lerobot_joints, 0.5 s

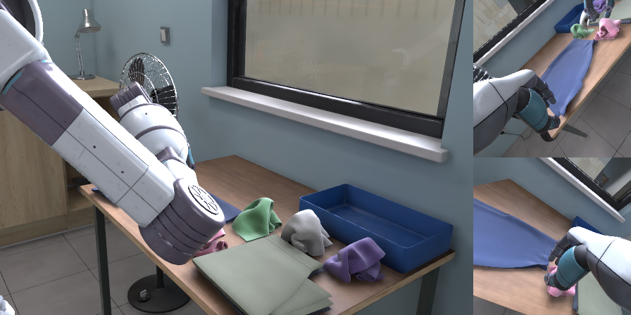R joints 51 36 -64 134 17 -102 73, 484 -35 166, -5 0 -100, 100 -4 -5, 31, tips 21 32 153, 30 84 154, 6 84 154. L joints -28 52 23 140 50 -61 7, 366 367 153, -4 1 -100, -94 35 4, 32, tips 21 -32 153, 30 -84 155, 6 -84 154. Torso joints 535. Base. Camera -62 -1091 619, 56 77 -31, 81 -59 2
{"right_j1.pos": 50.5, "right_j2.pos": 36.0, "right_j3.pos": -64.2, "right_j4.pos": 133.7, "right_j5.pos": 16.6, "right_j6.pos": -102.1, "right_j7.pos": 73.5, "right_grip.pos": 26, "right_thumb_x.pos": 21.0, "right_thumb_y.pos": 32.3, "right_thumb_z.pos": 153.2, "right_index_x.pos": 29.8, "right_index_y.pos": 83.7, "right_index_z.pos": 154.3, "right_middle_x.pos": 6.0, "right_middle_y.pos": 83.9, "right_middle_z.pos": 154.2, "left_j1.pos": -28.0, "left_j2.pos": 52.1, "left_j3.pos": 23.3, "left_j4.pos": 140.1, "left_j5.pos": 49.6, "left_j6.pos": -61.1, "left_j7.pos": 7.5, "left_grip.pos": 26, "left_thumb_x.pos": 21.4, "left_thumb_y.pos": -31.9, "left_thumb_z.pos": 153.1, "left_index_x.pos": 29.7, "left_index_y.pos": -83.7, "left_index_z.pos": 154.9, "left_middle_x.pos": 6.1, "left_middle_y.pos": -83.9, "left_middle_z.pos": 154.5, "t1.pos": 535.2, "forward.pos": 0.0, "left.pos": 0.0, "turn_left.pos": 0.0}

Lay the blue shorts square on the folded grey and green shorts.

{"right_j1.pos": 47.0, "right_j2.pos": 35.0, "right_j3.pos": -61.7, "right_j4.pos": 133.3, "right_j5.pos": 15.0, "right_j6.pos": -102.3, "right_j7.pos": 70.9, "right_grip.pos": 26, "right_thumb_x.pos": 20.8, "right_thumb_y.pos": 32.3, "right_thumb_z.pos": 153.2, "right_index_x.pos": 29.7, "right_index_y.pos": 83.6, "right_index_z.pos": 154.7, "right_middle_x.pos": 6.0, "right_middle_y.pos": 83.8, "right_middle_z.pos": 154.2, "left_j1.pos": -28.0, "left_j2.pos": 52.3, "left_j3.pos": 22.6, "left_j4.pos": 139.6, "left_j5.pos": 49.6, "left_j6.pos": -61.4, "left_j7.pos": 7.6, "left_grip.pos": 27, "left_thumb_x.pos": 21.2, "left_thumb_y.pos": -31.5, "left_thumb_z.pos": 153.4, "left_index_x.pos": 29.8, "left_index_y.pos": -83.7, "left_index_z.pos": 154.9, "left_middle_x.pos": 5.8, "left_middle_y.pos": -83.5, "left_middle_z.pos": 154.7, "t1.pos": 537.1, "forward.pos": 0.2, "left.pos": 0.0, "turn_left.pos": 0.0}
